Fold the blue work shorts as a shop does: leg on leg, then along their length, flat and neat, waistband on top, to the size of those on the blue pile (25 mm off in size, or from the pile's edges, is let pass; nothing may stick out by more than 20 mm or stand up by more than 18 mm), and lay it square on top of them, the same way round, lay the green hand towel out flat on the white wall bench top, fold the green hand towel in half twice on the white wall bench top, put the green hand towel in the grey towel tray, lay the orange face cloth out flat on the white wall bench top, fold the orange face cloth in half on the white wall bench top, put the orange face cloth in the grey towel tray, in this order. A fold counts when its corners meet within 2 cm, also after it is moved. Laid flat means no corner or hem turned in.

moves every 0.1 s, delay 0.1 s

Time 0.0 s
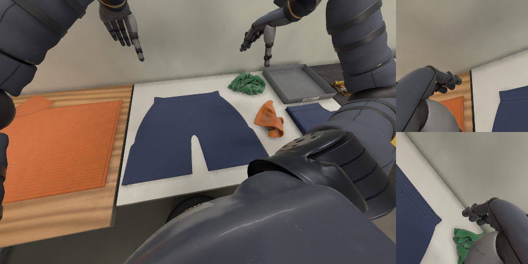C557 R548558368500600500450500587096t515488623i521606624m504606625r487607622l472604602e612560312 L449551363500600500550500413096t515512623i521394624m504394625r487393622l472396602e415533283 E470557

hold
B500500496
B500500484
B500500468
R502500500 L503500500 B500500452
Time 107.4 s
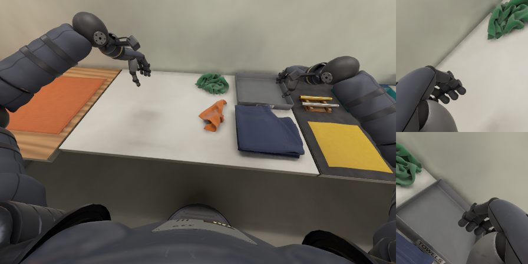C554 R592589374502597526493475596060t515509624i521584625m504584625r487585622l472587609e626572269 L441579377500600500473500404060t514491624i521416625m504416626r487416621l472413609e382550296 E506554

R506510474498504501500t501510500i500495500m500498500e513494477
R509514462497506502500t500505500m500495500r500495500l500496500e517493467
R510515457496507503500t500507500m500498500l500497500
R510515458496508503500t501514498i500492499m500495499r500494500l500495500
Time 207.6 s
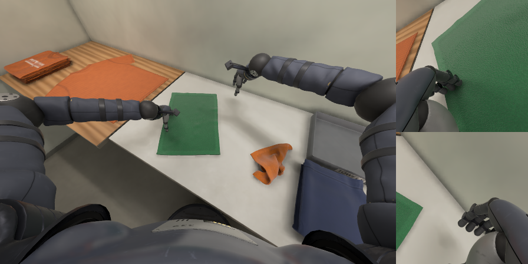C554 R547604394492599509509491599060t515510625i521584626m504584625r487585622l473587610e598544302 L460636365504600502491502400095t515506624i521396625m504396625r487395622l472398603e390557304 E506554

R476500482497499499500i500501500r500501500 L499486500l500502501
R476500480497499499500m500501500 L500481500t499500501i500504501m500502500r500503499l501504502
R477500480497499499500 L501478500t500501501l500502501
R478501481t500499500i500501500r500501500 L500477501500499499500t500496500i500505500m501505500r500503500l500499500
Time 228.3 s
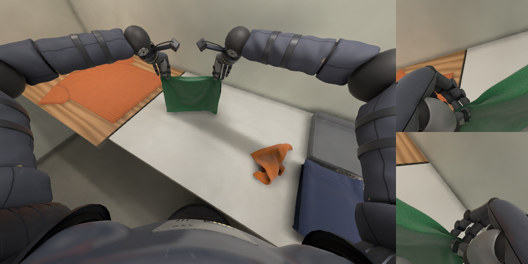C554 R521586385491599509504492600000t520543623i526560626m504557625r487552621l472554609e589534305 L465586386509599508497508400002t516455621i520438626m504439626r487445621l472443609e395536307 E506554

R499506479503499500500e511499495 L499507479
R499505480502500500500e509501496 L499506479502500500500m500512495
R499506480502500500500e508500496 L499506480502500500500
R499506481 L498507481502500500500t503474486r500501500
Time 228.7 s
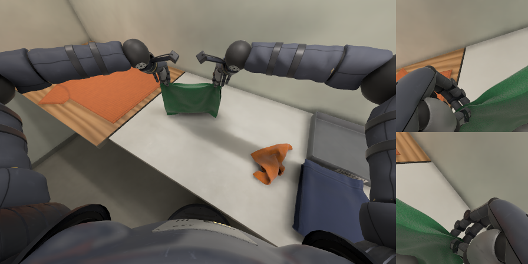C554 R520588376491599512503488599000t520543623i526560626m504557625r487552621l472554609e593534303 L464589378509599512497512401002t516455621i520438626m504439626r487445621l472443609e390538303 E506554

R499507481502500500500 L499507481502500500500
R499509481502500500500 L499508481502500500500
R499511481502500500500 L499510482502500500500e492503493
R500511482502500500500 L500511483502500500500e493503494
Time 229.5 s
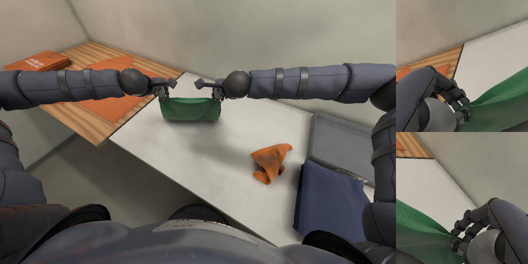C554 R519597361492598520503480598000t520544623i526560626m504556625r487552621l472554609e598538301 L464597363509598519497519402002t516455621i520437626m503439626r487445621l472443609e384542298 E506554

R500514485502500500500 L500515485502500500500
R499515485502500500500 L500515485502500500500
R499515486502500500500 L499515485502500500500
R499515485502500500500e502508500 L499514485502500500500
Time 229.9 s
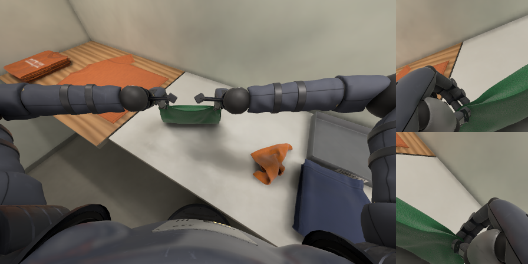C554 R519604355492597523503477597000t518544622i516562626m504555624r487552621l472554609e599543301 L464604357509597522497523403001t516455621i520437626m503439626r487445621l472443609e382547297 E506554

R500514485503500500500e501509500 L499515485503500500500i500522491
R500515485503500500500e499510501 L500515485503500500500
R500515485503500500500 L500514486503500500500
R499515486503500500500 L500515486503500500500
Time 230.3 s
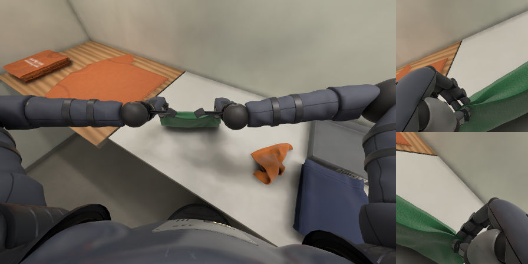C554 R519610349492596527503473596000t518544622i516562626m504556624r487552621l472554609e599547301 L463610351509596526497527404001t517454621i522437626m503439626r487445621l472443609e381551295 E506554

R499516486503500500500 L500516485503500500500
R499515486503500500500 L499515486503500500500
R500515485503500499500 L499515486504500500500l500501500e500510499
R500515485503500499500 L499515486504500500500e501511499
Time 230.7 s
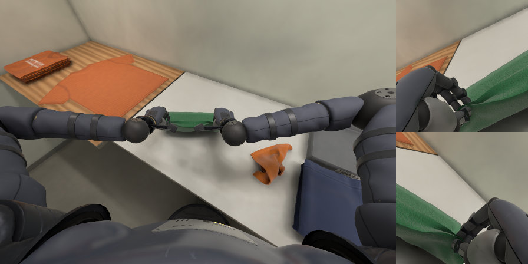C554 R519617343492595532503469595000t518544622i516562626m504556624r487552621l472554609e599554302 L463617345509595531497531405001t518454621i523437626m503439626r487445621l472443609e381556295 E506554

R500516486504500500500 L500515485503500499500e500512498
R499516486504500500500i504475490 L500516486503500499500e500513498
R499516485504500500500 L500516486504500500500e503514500
R499515486504500500500 L500515485505500500500e503514500
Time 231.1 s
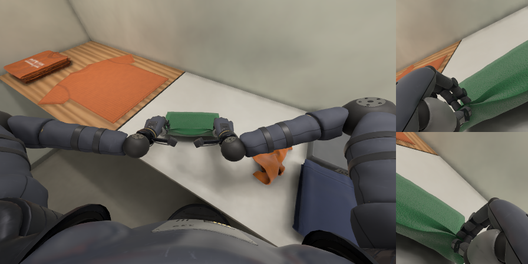C554 R519623337492593537503463593000t519545622i516562626m504556625r487552621l472554609e597560302 L463623339510593536497536407001t518454621i523437626m503439626r487445621l472444609e381562294 E506554

R500515486504500500500 L500515485505500500500
R500515485504500500500e493514501 L500515485504500500500
R499514484505500500500 L499514485504500500500t502475486
R499513485505500500500 L499513486504500500500
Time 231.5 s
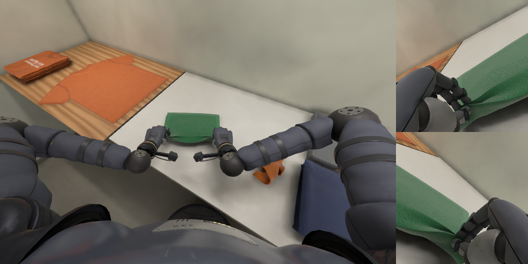C554 R518630331492590543503457590000t519545622i516562626m504556625r487552621l472554609e594567302 L463630332510590542497543410001t518454621i523437626m503439626r487445621l472444609e382568293 E506554

R499508490 L499508491503500500500
R500503497 L500503496
hold
hold
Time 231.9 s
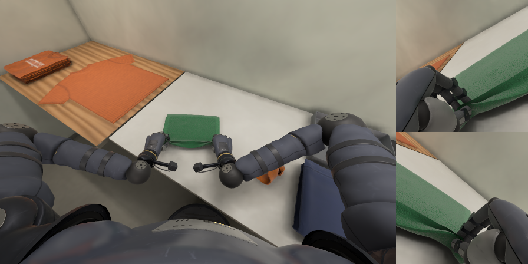C554 R518632327492589546503454589000t519545622i516562626m504556625r487552621l472554609e593570302 L463633329510589545497546411001t518454621i523437626m503439626r487445621l472444609e383571293 E506554

hold
hold
R500499499498500500500t501526486i504477491m501492496 L500499500498500500500t501477488i497521492l500499500
R500499498496500500500t499513494i504483494m500496498r500504500l500503501 L500499499495500500500t499490495i498514495m501507497r500497500l500496500
R500499498494500500500t496495501i503494498m500503500r500509500l499507500 L500498498494500500500t498508502i498504498m501500499r500492500l500493500
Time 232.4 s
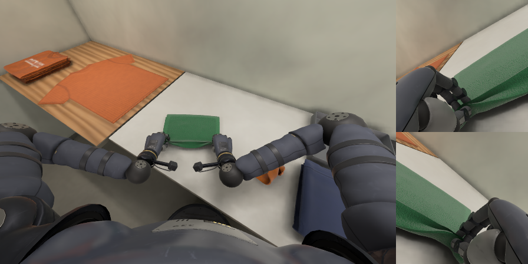C554 R518632327492590543503457590000t522545622i521563627m504556624r487552621l472554609e594569302 L463633329510590542497543410001t517454621i521437626m503439626r487445621l472443609e382570293 E506554

R500498498494500500500t493489502i500498499m500505501l500507500 L500498497494500500500t498514503i500502499m501499499l500493500
R500498498494500500500t492483502i500502499m500510501r500509500l500509500 L500498497495500501500t497520503i499497499m501494499r500491500l500492500
R500499497494500500500t494488501i500501499m500506501r500504500l501505500 L500498498495500501500i500497500m501496500r500496500l500495500
R500498497495500500500t498488500i500507499m500508500r500507500l500509500 L500498498494500500500t499511500i500493500m500493500r500494500l500493500
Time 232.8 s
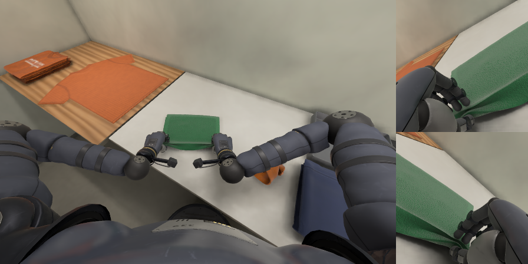C554 R518632326492593535503465594018t514530624i521563625m504564625r487563621l472564609e595568302 L463632328509593535497535406021t515472624i521436625m504435625r487435621l472434609e382567293 E506554

R500498497495500500500t500497500i500503500m500502500r500504500l501504500e502493501 L500498498494500500500t500503500i500496500m500497500
R500498498494500500500t501495500i500507500m500506500r500507500l500508500e501492501 L500498498494500500500t501503500i500494500m500495500r500494500l500493500
R500498498494500500500t501498500m500503500l500504500 L500498498494500500500t500503500i500496500m500496500r500495500
R500498498494500500500t501495500i500507500m500506500r500507500l500507500 L500498498495500500500t500505500i500495500m500495500r500494500l500494500e499493501
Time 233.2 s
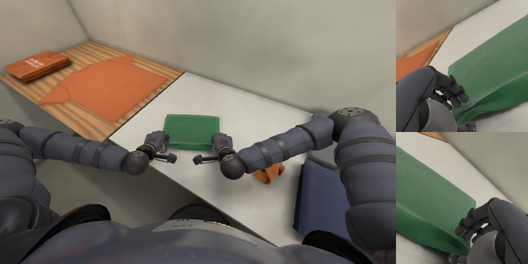C554 R518631324492596527503473596030t514524624i521569625m504569625r487569621l472571609e596565302 L463631327510596526497526404032t515477624i521430625m504430625r487429621l472427609e381565293 E506554

R500497497494500501500t501497500i500503500m500503500r500503500l500503500 L500497498495500500500l500497500e499491502
R500497497495500501500t501494500i500506500m500506500r500506500l500506500 L500498497494500500500t500505500i500495500m500495500r500495500l500495500
R500498498495500500500t500496500i500503500m500503500r500503500l500503500 L499498498494500501500
R500498498494500500500t500494500i500506500m500506500r500506500l500506500 L499497498494500501500t500505500i500495500m500495500r500495500l500495500
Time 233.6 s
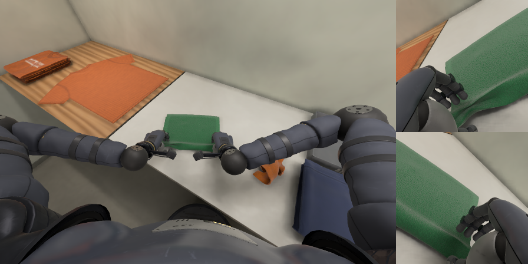C554 R518630323491598519503481598041t515519624i521575625m504575625r487575621l472577609e597563301 L462630325509598518497518402042t515482624i521425625m504424625r487424621l472422609e380562293 E506554

R500497498494500500500t500497500i500503500m500503500r500503500l500503500 L500497498494500500500
R500497498494500500500t500494500i500506500m500506500r500506500l500506500 L501497498495500500500t500505500i500495500m500495500r500495500l501495500
R500497497495500500500 L500497498495500500500
R500498498497500500500
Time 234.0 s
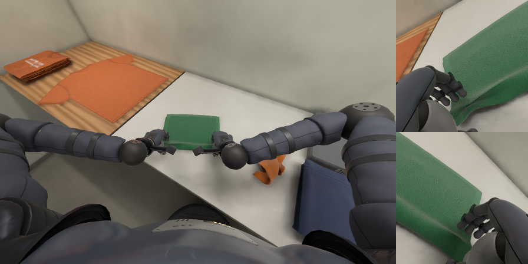C554 R518629322491599511503490599052t515514624i521580625m504580625r487581621l472583609e598561301 L462629324509599510497510401052t514487624i521420625m504419625r487419621l473416609e380559293 E506554

R500499499 L500499500499500500500
hold
hold
R499501503498500500500e498494502 L503500502498500501500
R497502505495500500500e495493503 L505501504496500501500
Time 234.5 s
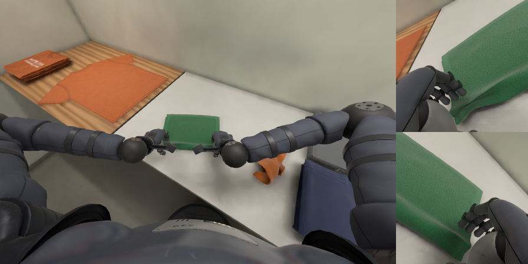C554 R518629322491599509503491600054t515512624i521581625m504581625r487582621l472584609e598559301 L462629324509599508497509400054t514488624i521419625m504418625r487418621l473416609e380559294 E506554

R496503506494500499500e496496503 L506503505494500501500
R496503505494500499500 L505505505493500501500
R498504503495500499500 L504505503495500501500
R499506501497500500500 L501506501
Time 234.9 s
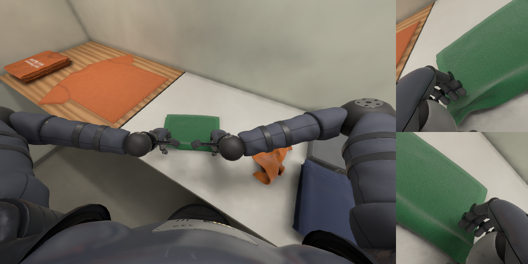C554 R516631324493600501503500600054t515512624i521581625m504581625r487582621l472584609e597559302 L465631326507600500497500400054t514488624i521419625m504418625r487418621l473416609e383558297 E506554

R499507500 L500507500499500500500
R500507500 L500507499
R500504498 L500504497
R500502496 L500501494
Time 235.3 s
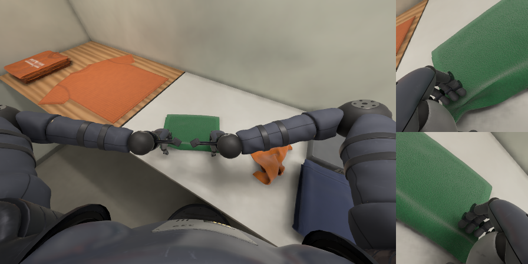C554 R516633324493600499503501600054t515512624i521581625m504581625r487582621l472584609e596560302 L465634326507600498497498400054t514488624i521419625m504418625r487418621l473416609e384559297 E506554

R500500494 L500500493
R500500494 L500500492
R500500495 L499500493
R500500495 L500500493
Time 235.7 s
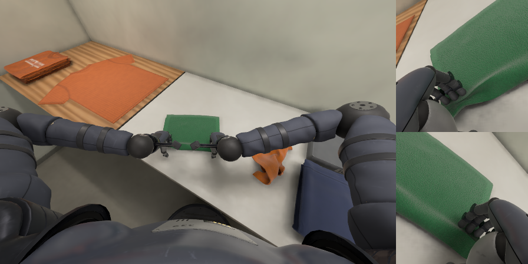C554 R516634322493600499503501600054t515512624i521581625m504581625r487582621l472584609e596561302 L465634323507600498497499400054t514488624i521419625m504418625r487418621l473416609e383560297 E506554

R500499494 L500500493
R500499495 L500500493
R500500497
L500500498
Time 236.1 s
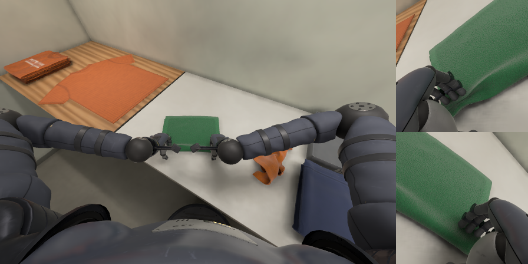C554 R516633319492600499503501600054t515512624i521581625m504582625r487582621l472584609e596562302 L465634320507600498497499400054t514488624i521418625m504418625r487418621l473416609e383561296 E506554

hold
hold
R500500499502500501500 L500501500502500499500
R500501499504499502500e501501499 L499501499504500498500
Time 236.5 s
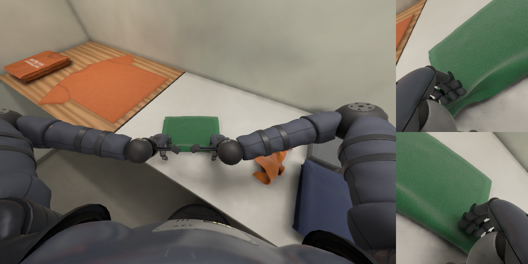C554 R516634319492600500503500600054t515512624i521581625m504582625r487582621l472584609e597562302 L465634320508600500497500400054t514488624i521418625m504418625r487418621l473416609e383561296 E506554

R501502499505499502500 L499502499505499498500e499503498
R501502499506499502500 L500502499505499498500
R501503499506500502500 L500502499505500497500
R501503499505500502500 L500502499505500497500
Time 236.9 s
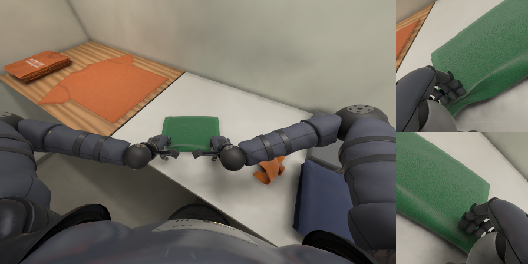C554 R516634319489599508502492600054t515512624i521581625m504582625r487582621l472584609e597564301 L465635320511599507498507400054t514488624i521418625m504418625r487418621l473416609e382563294 E506554

R500501499 L500501499
hold
hold
hold
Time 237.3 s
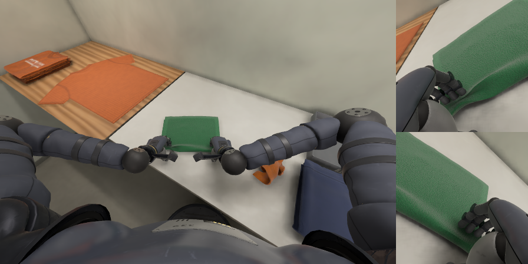C554 R516635319488599510502490599054t515512624i521581625m504582625r487582621l472584609e598565301 L465635320512599510498510401054t514488624i521418625m504418625r487418621l473416609e381564294 E506554

R500501500 L500501500
R500502500 L500502500
R500503500
R500503500 L500502500
hold
